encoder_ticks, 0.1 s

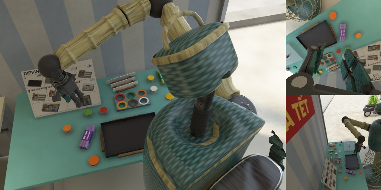R joints 118 7 79 104 111 89 -21, 575 180 1237, 9 -21 -97, 92 40 0, 48. Torso joints 766. Base. Camera -192 350 2039, 55 -38 -74, -60 -80 -3
3391,2122,2949,3228,3310,3065,1807,48,766,0,0,2048

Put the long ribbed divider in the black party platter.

3366,2170,2914,3231,3280,3041,1800,48,766,0,0,2048
